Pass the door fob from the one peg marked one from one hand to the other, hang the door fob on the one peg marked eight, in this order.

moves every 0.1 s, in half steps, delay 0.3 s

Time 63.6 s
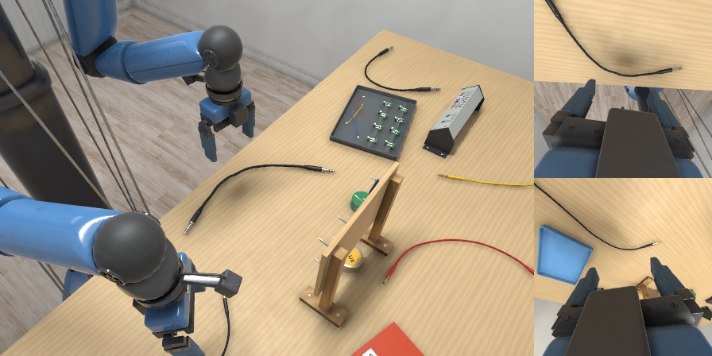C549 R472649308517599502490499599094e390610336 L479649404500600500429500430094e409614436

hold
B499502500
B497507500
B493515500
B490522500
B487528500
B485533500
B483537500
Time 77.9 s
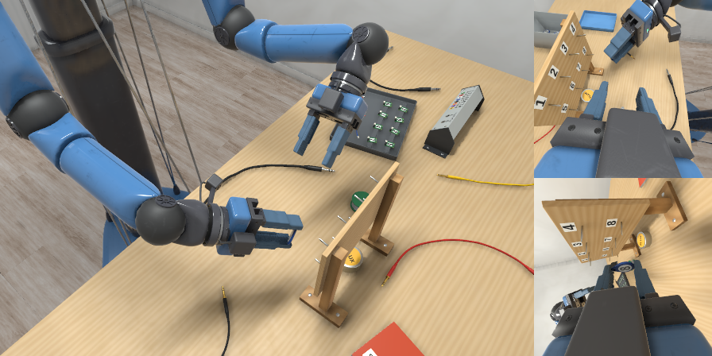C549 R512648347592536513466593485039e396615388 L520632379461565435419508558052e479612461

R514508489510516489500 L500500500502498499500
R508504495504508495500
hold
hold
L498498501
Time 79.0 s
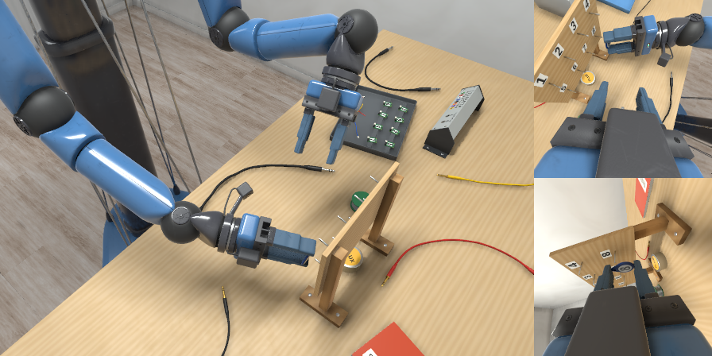C549 R519653340597517483485598511039e398614390 L520632379471574440410500543052e477613461

R504502495
R506502494
R508502495
R512504492
R512504490
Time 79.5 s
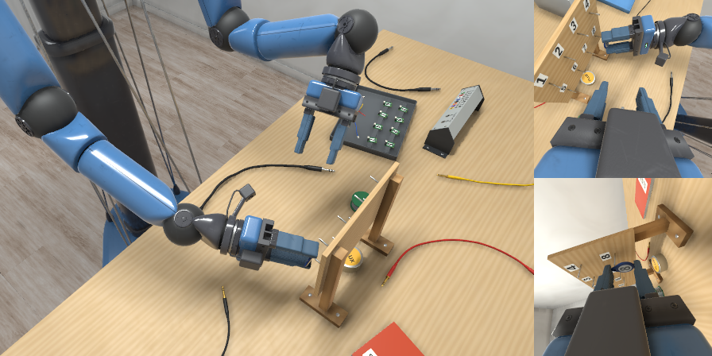C549 R520653339597517483485598511039e400614389 L520632379471574440410500543052e477613461

R509502492
R506502494
hold
hold
hold
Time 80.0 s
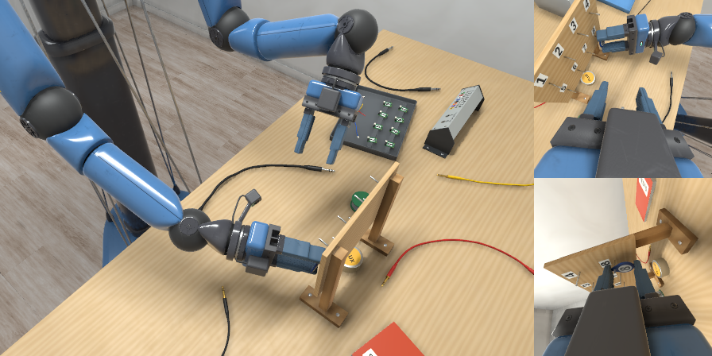C549 R523654337597517483485598511039e404612386 L520632379471574440410500543052e477613461

R501500502500500500514
hold
R500498500
hold
R490498504
R478494510
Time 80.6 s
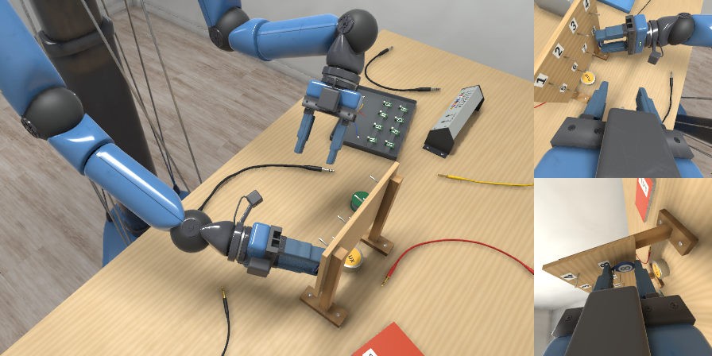C549 R523654337597517483485598511047e405612386 L520632379471574440410500543052e477613461

R458490520
R436482529
R432482531
R445484526
R465488515
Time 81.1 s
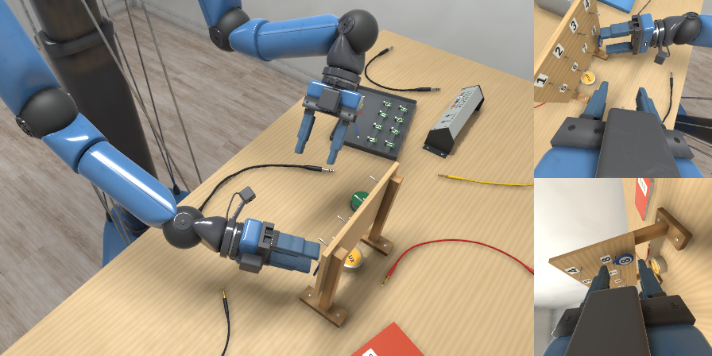C549 R518653339597517483485598511053e399614389 L520632379471574440410500544052e477613461

R487496506
hold
hold
hold
R498498501
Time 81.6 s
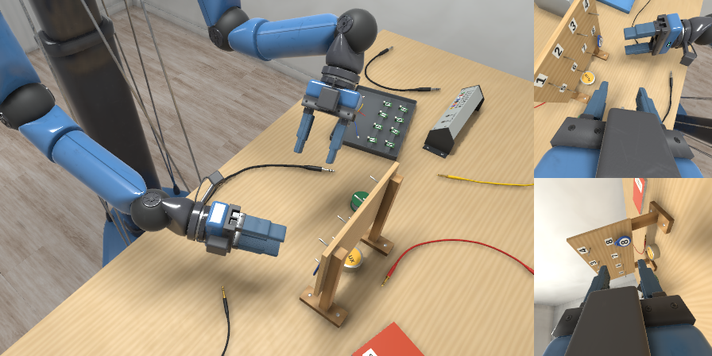C549 R506650345597517483485598511053e385617398 L520632379471574440410500543052e477613461

hold
hold
hold
hold
hold
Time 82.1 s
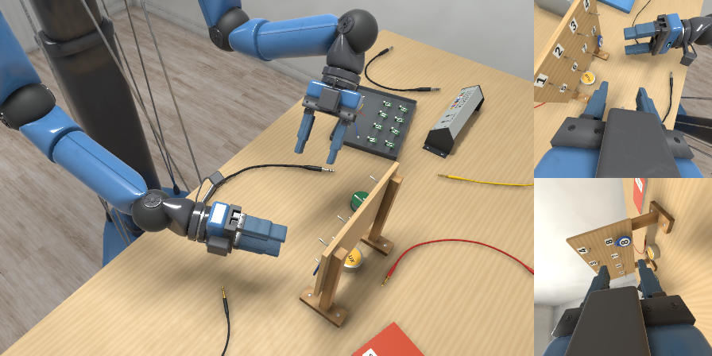C549 R506650344597517483485598511053e385617398 L520632379471574440410500543052e477613461

hold
hold
hold
hold
hold
